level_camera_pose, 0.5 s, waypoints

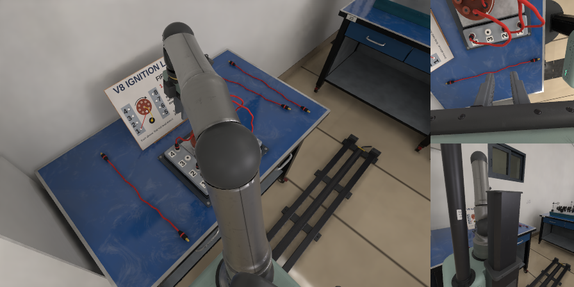R -101 585 517, -6 99 -15, 62 -8 -78, 24. Base. Camera 1768, 0 82 57, 100 0 0
R475646379494599485562492422024 B500500500

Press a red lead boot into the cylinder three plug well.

R474655364490595470585493448028
